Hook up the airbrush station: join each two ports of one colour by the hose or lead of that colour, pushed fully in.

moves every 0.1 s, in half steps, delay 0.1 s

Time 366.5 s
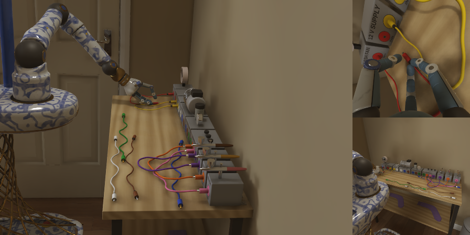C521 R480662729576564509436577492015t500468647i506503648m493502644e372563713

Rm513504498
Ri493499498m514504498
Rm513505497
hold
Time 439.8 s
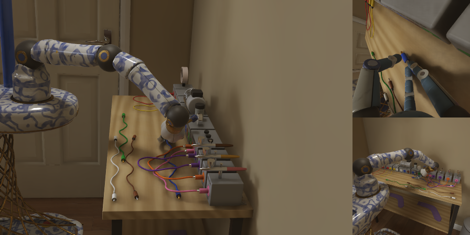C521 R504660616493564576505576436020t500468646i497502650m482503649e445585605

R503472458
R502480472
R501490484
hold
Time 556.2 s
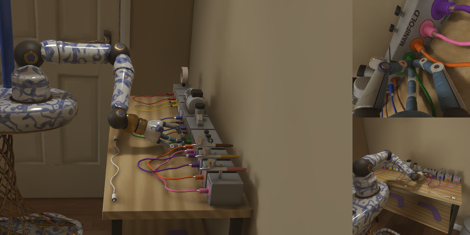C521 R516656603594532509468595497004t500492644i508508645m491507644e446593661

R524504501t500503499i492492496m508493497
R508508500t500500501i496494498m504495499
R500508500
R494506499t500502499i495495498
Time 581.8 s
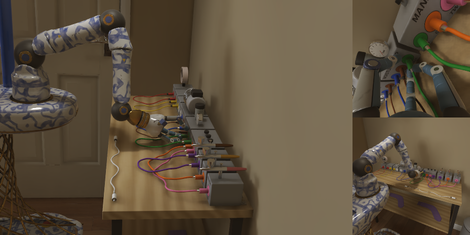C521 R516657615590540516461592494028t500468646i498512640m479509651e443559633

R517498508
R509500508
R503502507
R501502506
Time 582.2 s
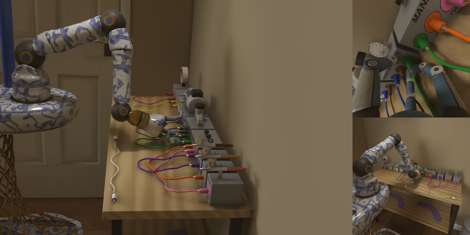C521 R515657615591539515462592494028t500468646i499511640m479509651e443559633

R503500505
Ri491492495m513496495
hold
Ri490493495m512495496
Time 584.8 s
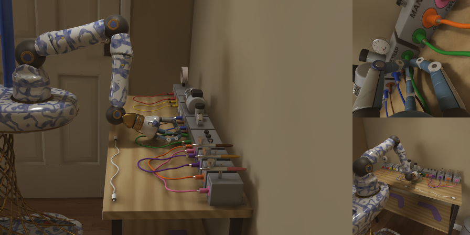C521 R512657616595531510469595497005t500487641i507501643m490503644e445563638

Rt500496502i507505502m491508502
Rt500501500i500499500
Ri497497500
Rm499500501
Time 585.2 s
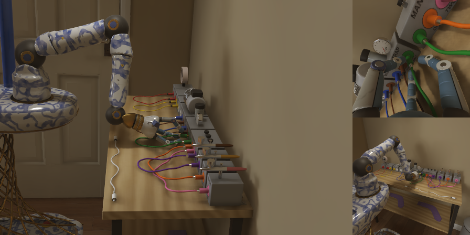C521 R512657616595531510470595497032t500478647i521512647m478514647e445563638

Ri498499500m500499501
Rm501498500
R498502498m502498500
Rm503498499
Rm503498499
Rm503498499
R496502499t500506500i495497500m505496500
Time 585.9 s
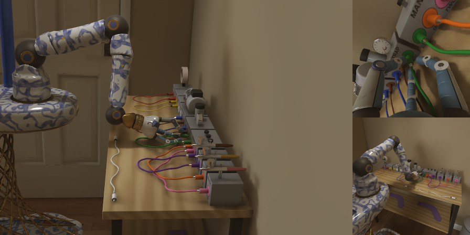C521 R512657616595531510470595497026t500479647i518510647m481512647e445563638

R491504502e497500542
R491504504t500506500i495497500m505497500
Rt500504500i495497500m506497500
R498500498500500500500t500510495i488493493m512493493
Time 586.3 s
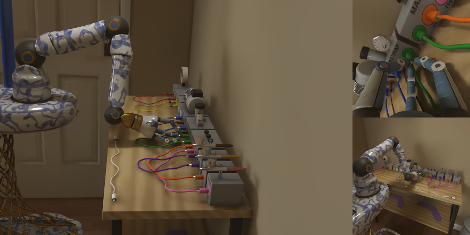C521 R511657617595531510469595497014t500486647i513507647m486508647e445564640

Rt500502500i498499500m502499500
R501500494m499500501
R504500491t500498501i500501500m499501501e497500532
R510500492t500505498i492496496m507496496e497500534
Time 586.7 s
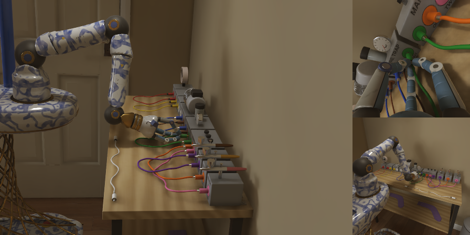C521 R511657617595531510469595497007t500490646i510506647m490506647e445564640

R513500497e496496530
R515500497t500504499i494496497m507496497e496496528
R521500498t500502499m506496497
R525500499t500501500i496496498m505497498
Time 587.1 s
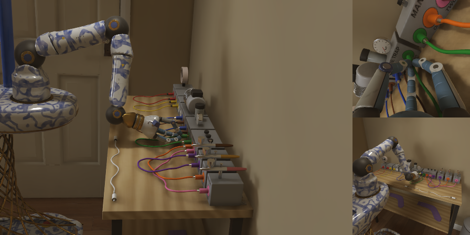C521 R512657616594531510469595497004t500492645i509507646m490506646e445565642

R527500500t500499500i497496498m504497498
R533498501t500498501i497496499
R536500502t500499501
R536498502t500503499i494493498m508494497
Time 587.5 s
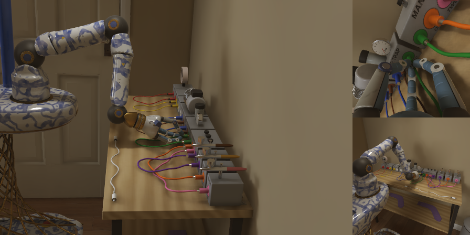C521 R514657616594532510468595497007t500491645i508508645m489508646e445564642

hold
R526500502
R510504500
R500506498m508493497
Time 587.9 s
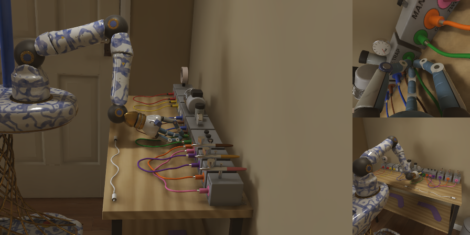C521 R513657616594532510468595497006t500492645i508509645m489509646e445564642

R495504497
R495502497
hold
hold
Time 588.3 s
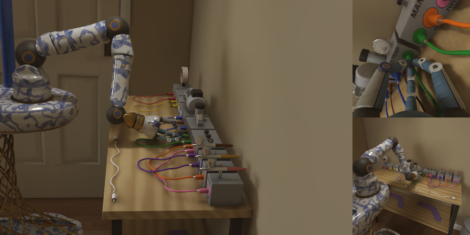C521 R513657616595531510469595497006t500490646i509506646m489506646e446565642

hold
Rt500503498i496497497m506497497
Rt500477500i503502500m500501500
Rt500482496i504503500m501500500
Rt500479497i504504501
Rt500491500i502502500
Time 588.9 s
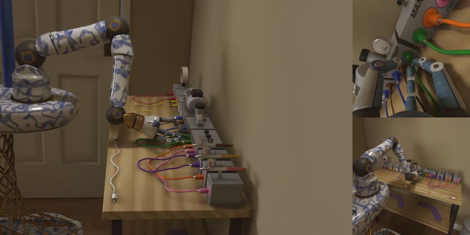C521 R512657616595531510469595497018t500475645i511507646m489506647e445565642

Rt500498503i499499500
Ri498498500m501500499
Rt500503502i498498500m502500499
hold
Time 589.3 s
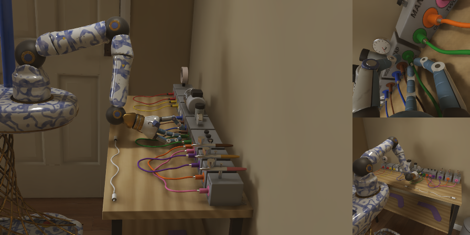C521 R512657616595531510469595497023t500468646i512508647m489506647e445565642

Rt500501500m502500499
hold
hold
R497498497498500510500i498499500m501499499
R497494497498500520500
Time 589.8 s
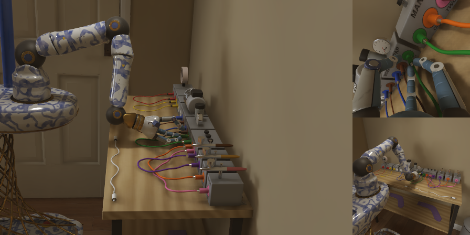C521 R512657616594532510468595497021t500470646i511507647m490506646e445565642

R495492497496500526500m500499500
R495492497496500528500i498500499
R495490497498500530500i498500498m500500501
R495490497498500530500i500500499m501501501
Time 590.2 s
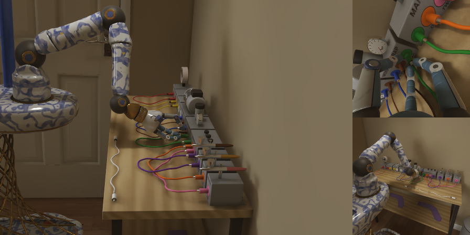C521 R511656616586550509451587495020t500470646i509506647m489505646e441556644

R497492497496500526500
R497494495498500520500i502500500m500501499
R497498495497500512500t500499500
hold
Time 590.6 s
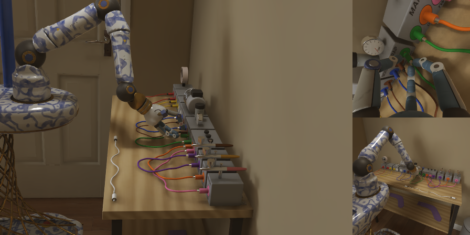C521 R510654616577564508437577494021t500470646i510506646m489506647e436547644

Rt500499500i501500501
Rt500499500
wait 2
R500504498502500490500t500505500i506504500m494504500
R500508498505500478500t500511500
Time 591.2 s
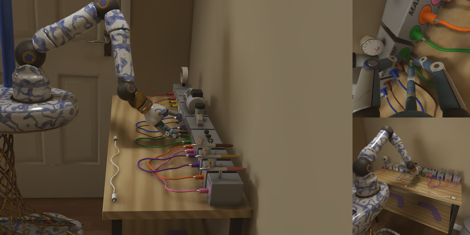C521 R511654616577564508437577493023t500468646i512507647m488507646e435546644

R501512496504500474500t500502499i494497497m505497498e520538521
R501512494502500472500t500507496i481489491m518490492
R501510496502500470500t500504500i503502500m497502500
R500510498504500470500t500501501m491505502
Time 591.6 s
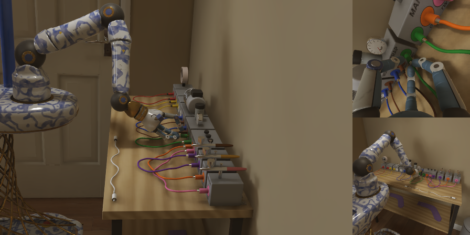C521 R511656616587548509453588495012t500477644i508504644m491504644e440554643

R501510496504500474500t500500502
R499510496503500478500t500501501
R498506498m498502501
hold
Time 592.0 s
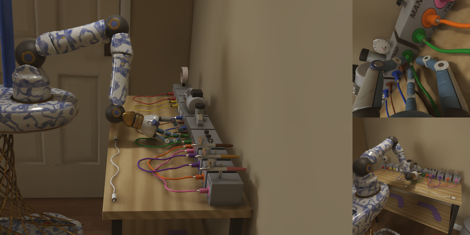C521 R511657616594532510468595497025t500478646i517510646m483509646e445564642

R498502498500500498500m499502501
hold
hold
hold
R498504500t500505500i496498500m504497500
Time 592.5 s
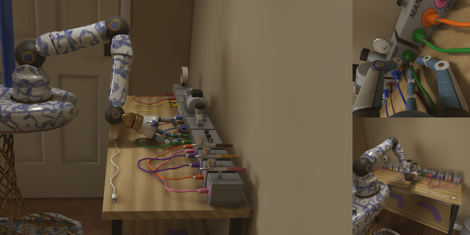C521 R511657616595531510469595497026t500479647i517510646m482511647e445565642

R497506503m505497500
R498506502t500505500i496497500m505497500
Rt500505500i496497500m505497500
R498502498t500504500i496497500
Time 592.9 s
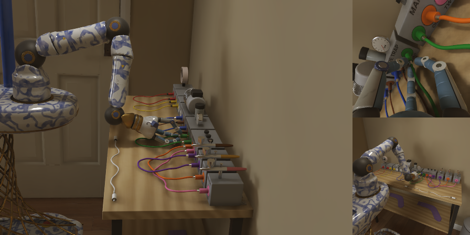C521 R511658617595531510469595497015t500485647i514508646m487507647e445566642

Rt500506498i493496497m508495496
R503500495t500506497i493496496m508495495
R508496491t500501500i500500501m499501500
R511496494i500500501m500501501
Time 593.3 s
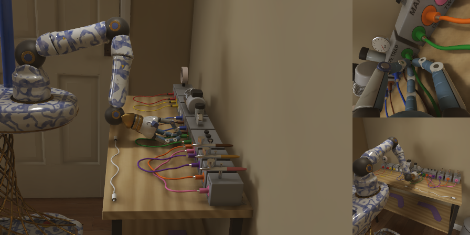C521 R511657617595531510469595497005t500490645i509505645m492505645e445566642

R517498498t500504499i494496497m507496497
R521500498t500506497i490494494m510494495
R525498499t500504498i493495496m507495496
R529498500m507495497
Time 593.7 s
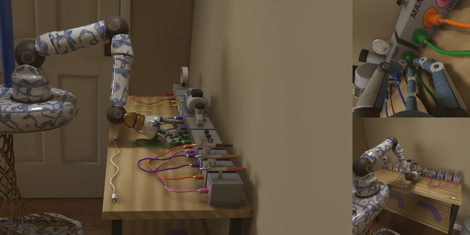C521 R513657616594532510469595497006t500491645i510507646m491506646e445565642

R535498501
R541498501
R545496501i493494497
R545498501
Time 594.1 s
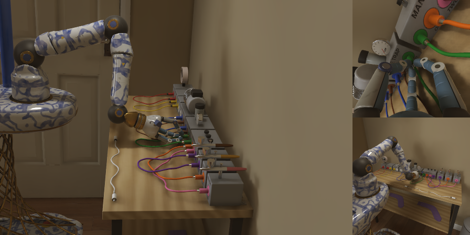C521 R514657616594533510467595497007t500492644i510509645m491509645e445565643

R541500501
R523502499
R505504497
R497506497
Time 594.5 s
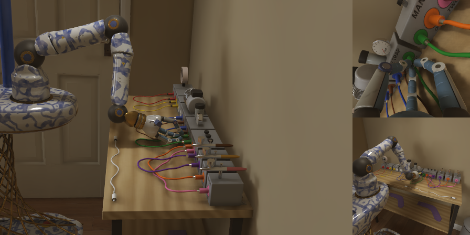C521 R514657617594533510468595497007t500492645i511508646m491508645e445564643

R495504497
R497502497
hold
hold
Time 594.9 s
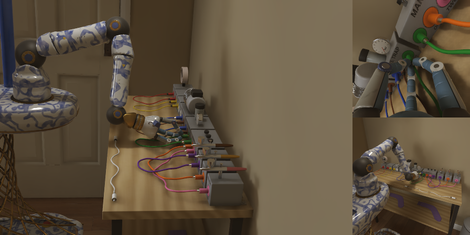C521 R513657617595531510469595497006t500490646i511506646m491505646e446565643

hold
R499500496
Rt500503499i494497497m505497497e495492515
Rt500502499i495498498m504498498
R497502495
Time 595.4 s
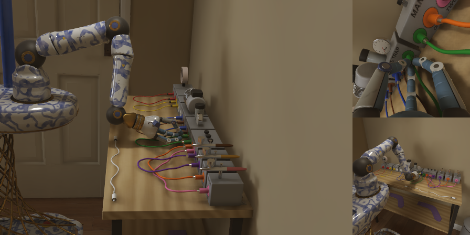C521 R513657616595531510469595497006t500489646i511506646m491505646e445565642

Rt500502499m504498498
Rt500501499i496498498m503498498
Rt500489500i501500500m498501500
Rt500479498i500501500m497502500
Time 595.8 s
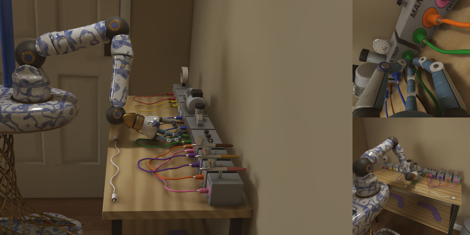C521 R512657616595531510469595497007t500488646i511506647m490505647e445565642

Rt500479497m496503500
Rt500485500i499500500m497503500
Rt500496502i500499500m500501500
Rt500501502i501500500m501500500
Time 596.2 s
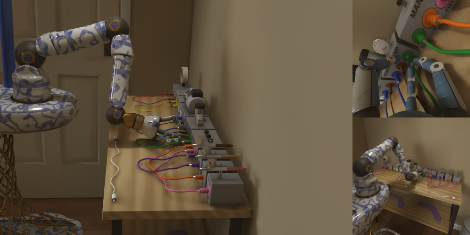C521 R512657616595531510469595497026t500465645i511506647m487507646e445565642

Rt500503501m501499500
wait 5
R500500498
hold
hold
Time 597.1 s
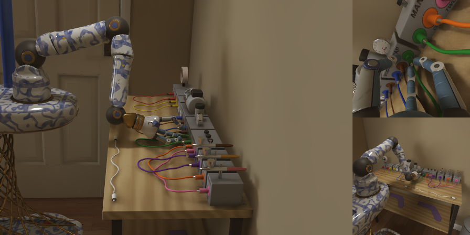C521 R512657616595531510469595497024t500468646i512506647m488507646e445565642

R501502496
hold
R498500498500500502500
R498498498498500510500m501500501
R497494497498500518500
R495492497498500526500
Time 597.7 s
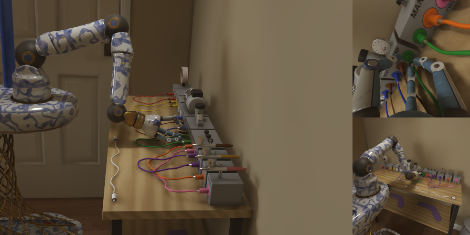C521 R512657616593536509465593496024t500468646i512506647m488507647e445563642

R495492497498500528500
R495492497496500530500m500500499
R495490495496498530500
R497492495496498526500
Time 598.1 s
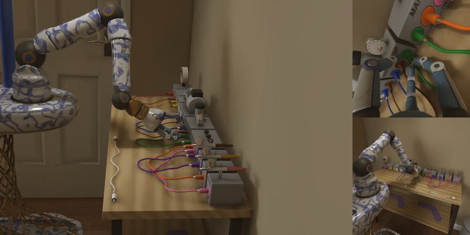C521 R511655616583554509446584494023t500468646i512506647m489507647e439552644

R497494495498500520500
hold
R498500498499500504500
hold
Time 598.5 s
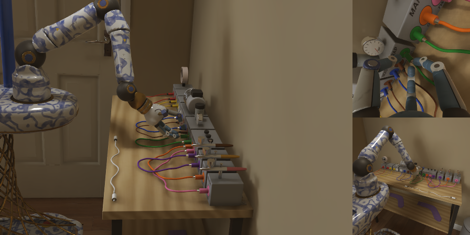C521 R511654616577564508437577493023t500468646i512506647m489507646e436546643

R500500498
hold
hold
R498506498502500490500t500502500i506504500m494504500
R500508498504500480500t500508500
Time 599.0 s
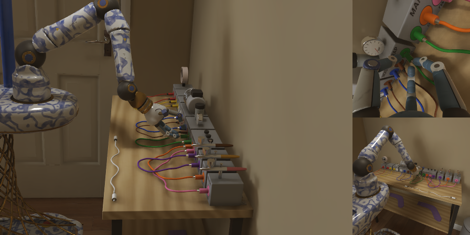C521 R511654616576564508436577493023t500468646i512506647m489507646e435546643

R501512496504500474500t500506500i504503499m496502500
R499512496502500470500t500506497i490495494m509494494
R499512496503500468500t500501500i501501500m498500500
R501510496504500470500t500503501
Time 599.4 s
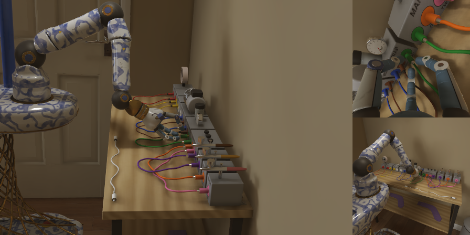C521 R511655616586550509450587495023t500475646i514508645m486508645e440554644

R501510496504502474500t500501502m494504503
R499508496502502480500t500503500
R498506498501500488500t500509496i487492494m513493494
Rt500502500i501500500m499501500
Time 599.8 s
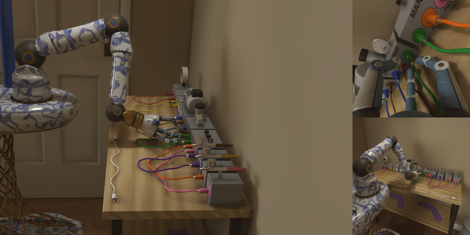C521 R512657616594533509467594497026t500478647i517510646m483510646e445564643

hold
Rm493505503
Rm495503502
Ri501501501
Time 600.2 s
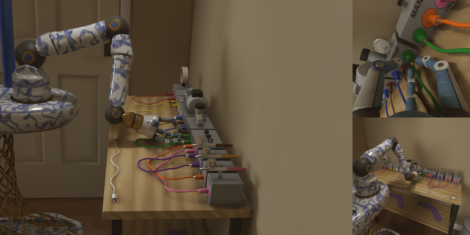C521 R512657616595531510469595497023t500480646i517510646m484509646e445565643

Rt500502500i499499501m501500501
R498504498t500505500i496498500m504498500
R497506497m505498500
Rt500505500i495497500m505497500
Rt500505500i496498500m505497500
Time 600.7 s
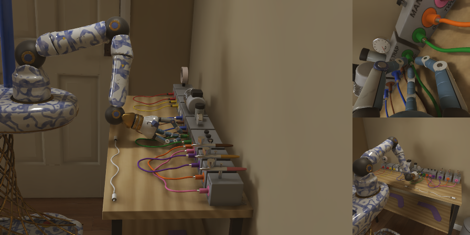C521 R511657616595531510469595497017t500484646i515508646m486508647e445565642

Rt500502500i498499500m502499500
Rt500508496i489494494m512493494
R503498497t500501500i498499500m501499500
R507494497t500503499i496498498m505497497
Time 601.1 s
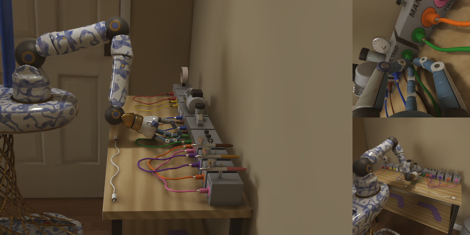C521 R511657616595531510469595497006t500489646i510506645m490506646e445565642

R513494499t500505498i492496496m510495495
R519498498t500509495i487493492m514492491
R523498499
R529500500t500507497
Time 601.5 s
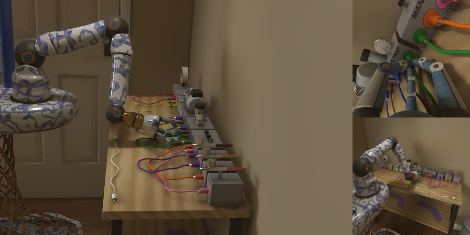C521 R512656616594531510469595497002t500493644i509505645m492505645e445565643

R533500501t500508496i485491491m516490490
R536500502t500510494i481489487m519487487
R537498500t500509495i482488488
R543498501t500509495i481487487
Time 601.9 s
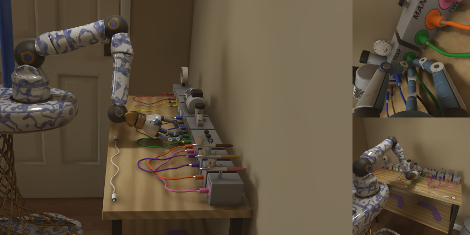C521 R514656617594532509468595497002t500495643i509507645m492507645e445564643

R543498501t500511493i478485484m522484484
R539500500t500513492i476483481m525482481
R521502498t500514491i474482480m527481480e499502514
R503506497t500515490i472481478m528480478
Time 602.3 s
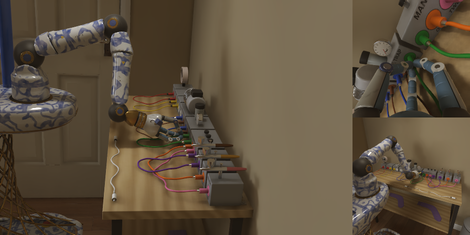C521 R514656617594533509467594497003t500497642i509508645m491509644e445564643

R495506495
R491504496t500515490i473483479m527482478
Rt500514491i476485481m524484481
Rt500509495i483490488m518488488
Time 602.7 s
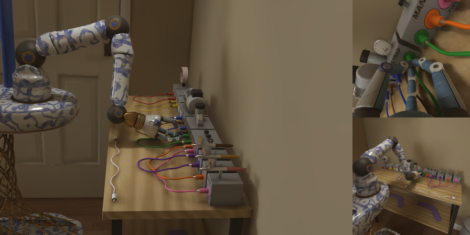C521 R513656616595531510469595497001t500495643i508505645m492506645e445564642

Rt500504498i489494493m512492493
hold
Rt500491500i504502500m496503500
Rt500481497i506505499m493505499
Rt500483495i508507499m492507499
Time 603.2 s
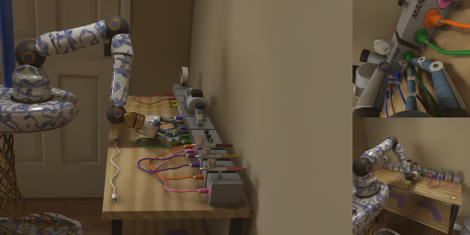C521 R513657616595531510469595497007t500490643i511504645m490506646e445565642

Rt500480500i503503500m495504500
Rt500489504i499500501m501499501
Rt500494506i497498502m503497502
Ri497499502
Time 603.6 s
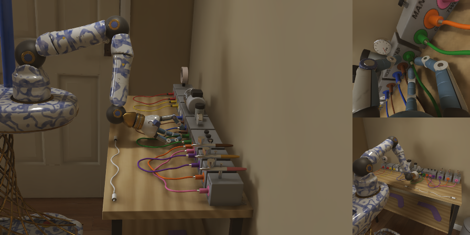C521 R513656616595531510469595497028t500468644i514508645m486510646e445564642

Ri498499501
hold
Rm501499500
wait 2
R497498497500500510500
R497496497498500520500
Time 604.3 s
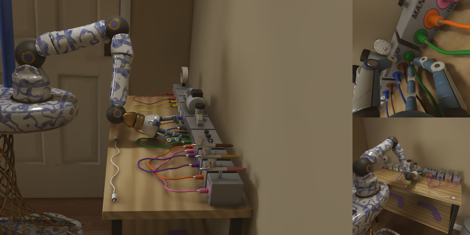C521 R513656616595531510469595497024t500468646i512507646m488507647e445564642

R495494497496500526500
R495492497498500528500
R495492495498500530500
R495492495496498530500
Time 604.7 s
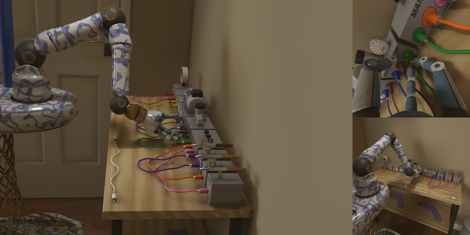C521 R512655616588547509453588496024t500468646i512507646m488507647e441555644

R497494497496500526500
R497496497498500520500
hold
R499500496
